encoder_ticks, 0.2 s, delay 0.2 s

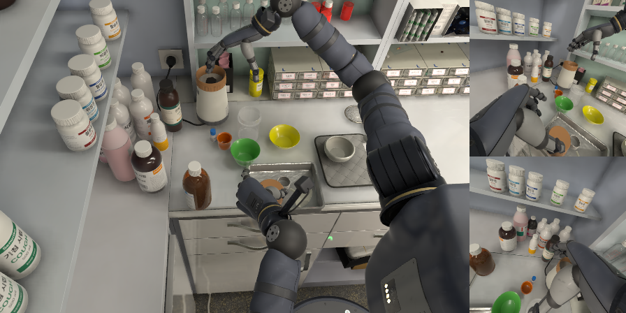R joints 142 113 -103 94 89 -88 10, 359 -610 273, 11 32 -94, 94 -34 0, 96, tips 15 -17 120, 21 111 121, 4 112 122, -13 112 119, -28 109 99. L joints 67 -8 -87 104 31 -50 102, 296 -328 182, -36 -66 -66, -83 55 -10, 60, tips 15 5 125, 15 -98 126, 6 -44 74, -10 -41 66, -21 -39 60. Torso joints 712. Camera 403 120 884, -5 -60 -80, -100 6 1
3660,3331,878,3122,3056,1044,2159,96,15,-17,120,21,111,121,4,112,122,-13,112,119,-28,109,99,2812,1961,1057,3232,2395,1479,3205,60,15,5,125,15,-98,126,6,-44,74,-10,-41,66,-21,-39,60,712

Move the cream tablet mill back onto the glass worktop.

done
